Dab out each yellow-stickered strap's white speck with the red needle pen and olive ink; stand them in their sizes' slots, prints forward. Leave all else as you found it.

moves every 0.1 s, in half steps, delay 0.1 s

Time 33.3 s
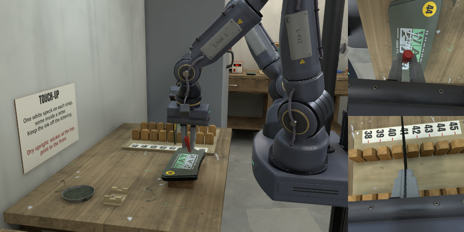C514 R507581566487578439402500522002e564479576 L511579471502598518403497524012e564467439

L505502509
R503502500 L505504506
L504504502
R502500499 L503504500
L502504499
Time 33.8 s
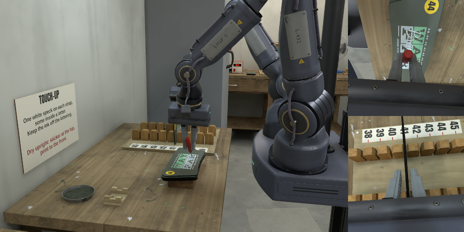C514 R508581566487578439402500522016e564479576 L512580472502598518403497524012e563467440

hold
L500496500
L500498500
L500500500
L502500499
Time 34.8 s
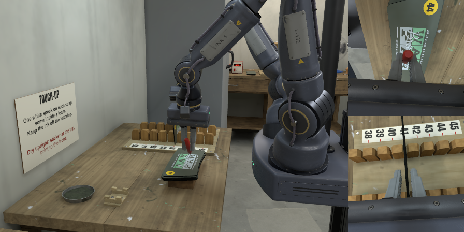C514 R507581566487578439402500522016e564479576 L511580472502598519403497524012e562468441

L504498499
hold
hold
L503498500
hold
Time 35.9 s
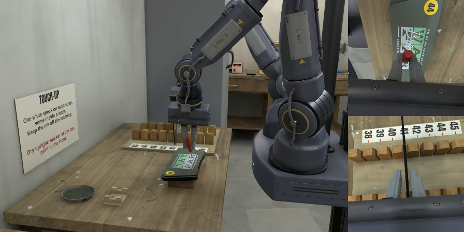C514 R507581566487578439402500522016e564479576 L511579471502598519403497524012e564467440

hold
hold
L503502503
L504506505
L503506503
L503504500
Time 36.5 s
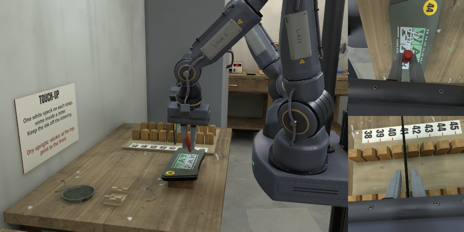C514 R507581566487578439402500522016e564479576 L511579471502598518403497524012e563467440

L503504500
L502504499
L502500499
L502496499500500500500
L503498500
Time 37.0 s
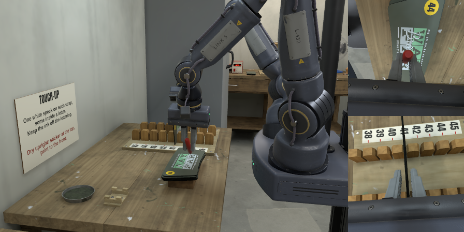C514 R507581566487578439402500522016e564479576 L511580471502598519403497524012e563468440

L503502500
L503500500
L502496499
L500498500
L501502502
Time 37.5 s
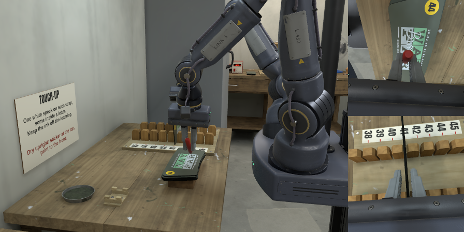C514 R507581566487578439402500522016e564479576 L511580471502598519403497524012e563467440

L503498500
L502492499
L501490494
L501492492
hold
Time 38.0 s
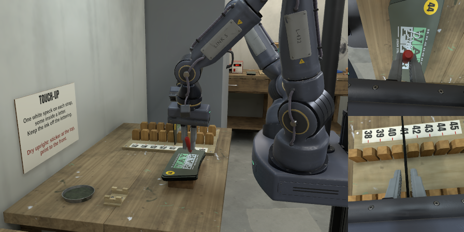C514 R507581566487578439402500522016e564479576 L511579471502598519403497524012e563467440

hold
hold
R502476496 L485484492
R500452490500500500540 L463472481501500502500
R498434473503502497540 L440476469504500502500
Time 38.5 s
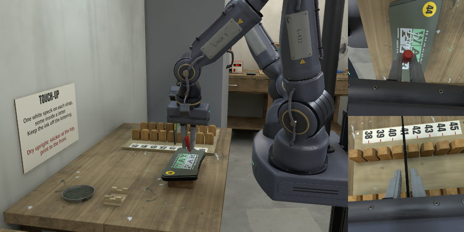C514 R507579566487578439402500522016e565479576 L510578470502598519403497524012e564467439

R496430454506504492540 L420486460504498502500
R495452431511508485540 L410498455504498502500
R497480414517510480540 L408506454503500503500
R498498403522512477530 L406508453503500503500
R498506400522514477500 L406508453504498505500
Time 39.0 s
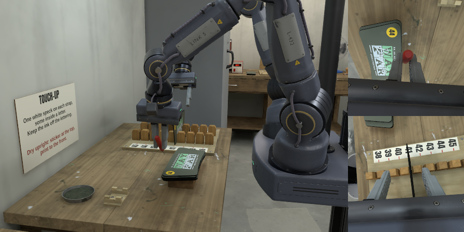C514 R506566548493585449405509528057e573471563 L486575458500598522403495524012e547473443

R498510403521514478500 L409508453504498505500
R498512403518512478500 L408508454504498505500
R496518402516510479500e468518412 L408510454
R496524404517510480500 L409510456503500503500
R495528406516510482500 L412516456503500503500
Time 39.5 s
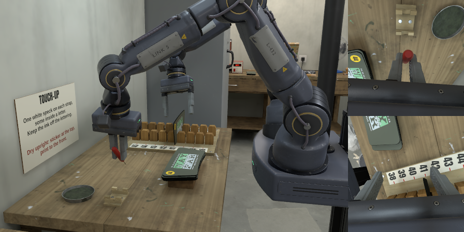C514 R505569524506593464411521540084e568473545 L463578447498597525403492522012e532483442

R496532407514510483500 L414526459503498503500
R494536411513510484500 L425536466503498503500
R496538410513508484500 L436540470
R495540416513508487500 L454536479
R496542423510506490500 L471526487
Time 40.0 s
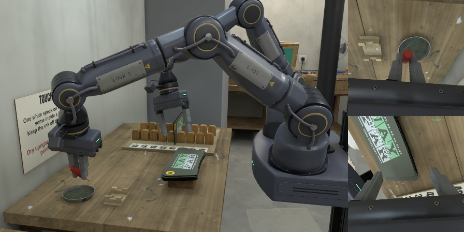C514 R503579499519595477419529552084e559484523 L441586436497596528403490521012e515504438

R499542439506504492500 L488512495
R500542453503504495500 L497502500
R499538470
R500530482
R501518489
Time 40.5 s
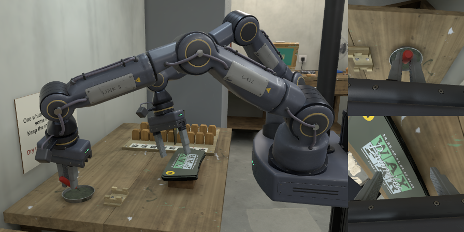C514 R501591483525595482424531557084e553497511 L436590434496596528403490521012e512510437

hold
hold
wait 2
R503498503
R502498506
hold
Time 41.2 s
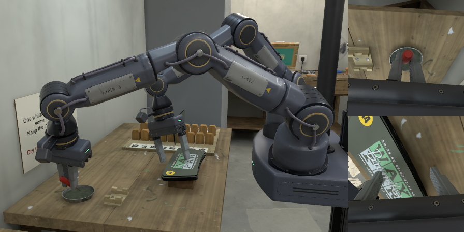C514 R502593482525595482424531557084e552497511 L436590434496596527403490521012e512510437

hold
hold
R501504502 L504500502
R503510503 L503504503
R503510503 L501506502
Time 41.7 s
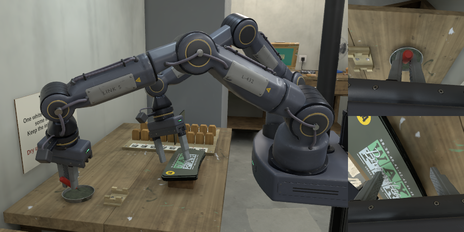C514 R501594482525595482424531557084e552497511 L437590434496596527403490521012e512510437

R500506503 L501506502
R494502502 L503504500
R488502505 L503502500
R484502506 L501502502
R479502507
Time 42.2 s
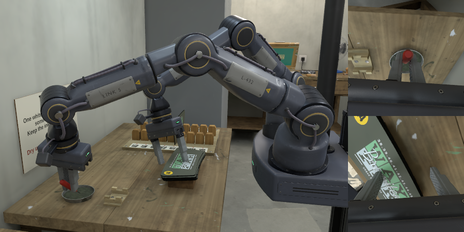C514 R499595483525595481424531557085e551499511 L436592434496596528403490521012e511511437

R478502508 L503502503
R478502508
R482500507
R489500506
R494500505
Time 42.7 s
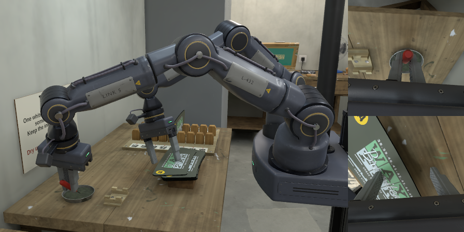C514 R494595484525595481424532556085e547502512 L436592434496596528403490521012e511511437

hold
R500502503
hold
R501500502500500500500 L503500503
R503494500491502495500 L503494503
R506488498477504488500 L503488503
